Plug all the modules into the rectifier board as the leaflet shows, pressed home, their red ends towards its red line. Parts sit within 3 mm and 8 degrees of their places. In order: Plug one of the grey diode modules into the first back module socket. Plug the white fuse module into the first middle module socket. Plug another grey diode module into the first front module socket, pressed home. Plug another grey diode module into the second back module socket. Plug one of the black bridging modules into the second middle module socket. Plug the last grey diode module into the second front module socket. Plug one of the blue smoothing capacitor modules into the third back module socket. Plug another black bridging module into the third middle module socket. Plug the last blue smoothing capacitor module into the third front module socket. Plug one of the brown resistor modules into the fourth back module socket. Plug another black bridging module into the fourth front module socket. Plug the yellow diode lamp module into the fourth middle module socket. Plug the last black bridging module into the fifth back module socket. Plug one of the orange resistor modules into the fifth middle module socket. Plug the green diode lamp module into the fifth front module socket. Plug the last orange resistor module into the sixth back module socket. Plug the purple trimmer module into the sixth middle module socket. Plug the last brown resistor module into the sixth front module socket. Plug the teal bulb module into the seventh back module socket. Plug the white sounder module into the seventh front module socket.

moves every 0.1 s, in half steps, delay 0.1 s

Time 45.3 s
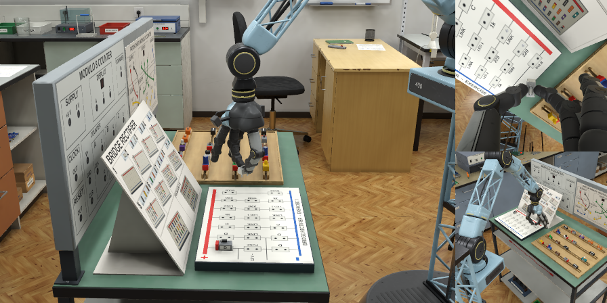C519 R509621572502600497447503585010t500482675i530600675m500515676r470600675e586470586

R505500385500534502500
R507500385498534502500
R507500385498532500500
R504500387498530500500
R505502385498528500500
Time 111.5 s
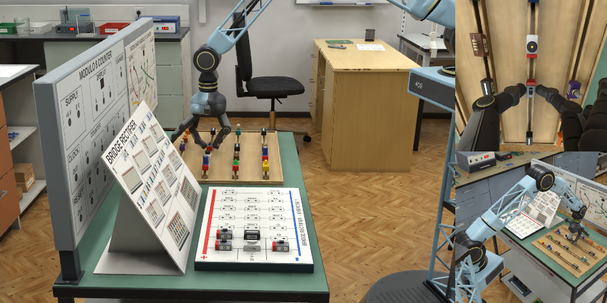C519 R481634657500600500400500506018t500478676i530625657m500519678r470621661e564485649

Rt500535482i500493506m500451468r500496503
Rt500536480i500492506m500450466r500493505
Ri500492506r500492506
Rt500534481i500492506r500492505
R500496500i500492505r500492505
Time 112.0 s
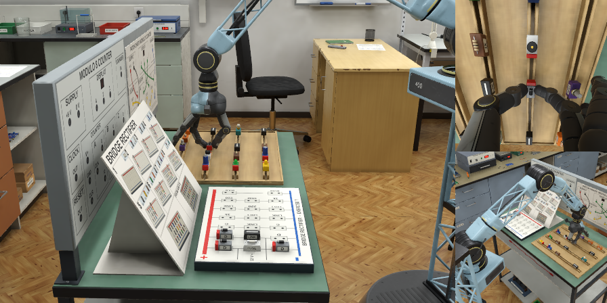C519 R481634657500600500400500506010t500482674i530614666m500516676r470613667e564485649

R500480500i500492505m500450466r500492505
R503462494i500492505r500492505
R512446468500504500500i500492505r500493504
R520444436500508500500
R527456407502516500500
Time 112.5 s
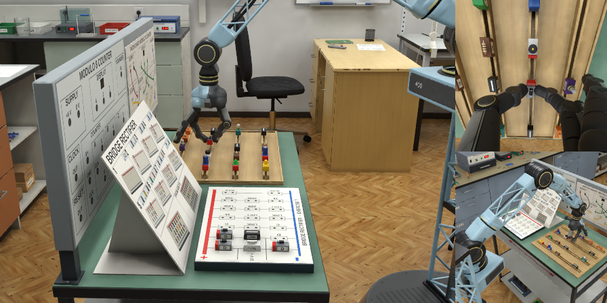C519 R482626653500600500400500508010t500482674i530602674m500516676r470601674e569478645

R531472396502524498500r500498501
R534488388500530498500
R534494388500532500500
R534498388500534500500
R535500386500536500500
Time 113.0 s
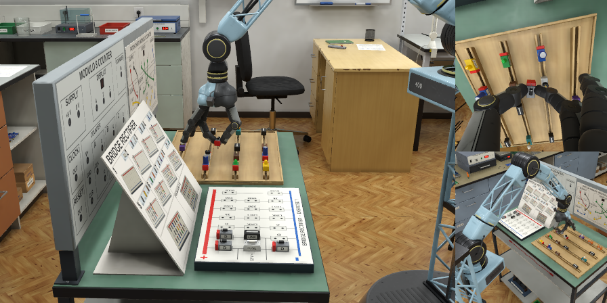C519 R491620626499600501405499531010t500482674i530599675m500516676r470599675e574470625

R534500388500538500500
R534500390500538500500
R534500390500538500500
R534502392500540500500
R531500394500540500500
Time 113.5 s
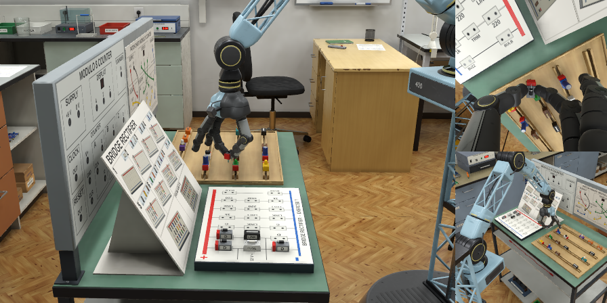C519 R500621596500600501422499562010t500482674i530599675m500516676r470599675e580468603

R531498396500540500500
R531500396500538500500
R533500394500538500500
R534500392500540500500
R532500390500540500500
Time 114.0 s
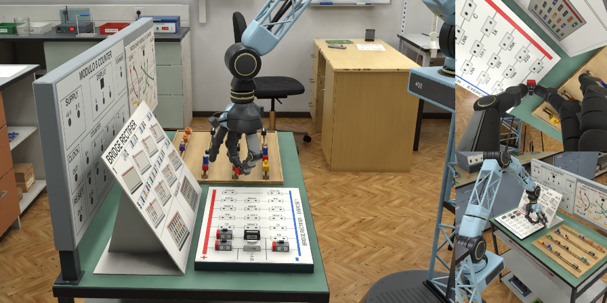C519 R509621569500600501449499586010t500482674i530599675m500516676r470598675e589469583

R534500388500538500500
R534500390500538500500
R534500388500536500500
R534502388500534500500
R533504388500532502500
